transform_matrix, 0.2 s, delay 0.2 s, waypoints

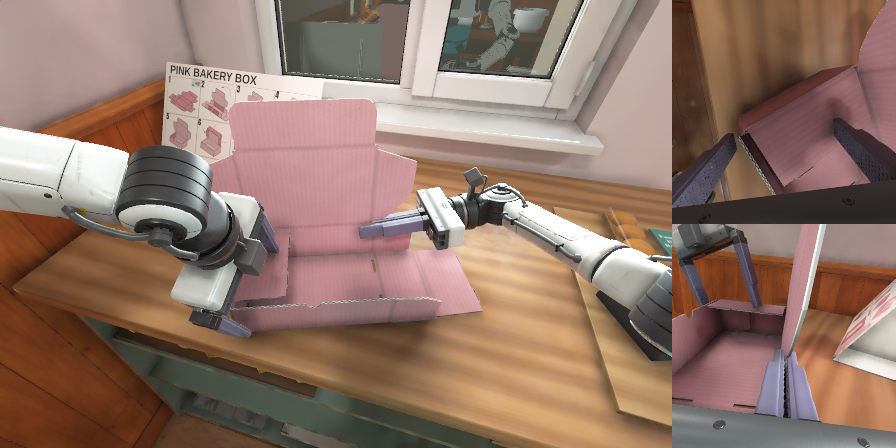R 579 -103 64, 0 99 -16, 100 -1 -4, 3. L 455 88 72, 35 -7 -93, 88 -30 36, 124. Base. Camera 153 -8 456, 75 -7 -66, -9 -100 0
right matrix: 0.036 0.999 0.003 0.579 0.158 -0.009 0.987 -0.103 0.987 -0.035 -0.158 0.064; gripper: 0.003
left matrix: 0.309 0.883 0.355 0.455 0.950 -0.302 -0.075 0.088 0.041 0.360 -0.932 0.072; gripper: 0.124
base: 0.000 0.000 0.000

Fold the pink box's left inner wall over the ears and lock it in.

right matrix: 0.037 0.999 -0.002 0.577 0.175 -0.004 0.985 -0.101 0.984 -0.037 -0.175 0.056; gripper: 0.000
left matrix: 0.648 0.598 0.472 0.468 0.630 -0.769 0.110 0.117 0.428 0.226 -0.875 0.072; gripper: 0.106
base: 0.000 0.000 0.001
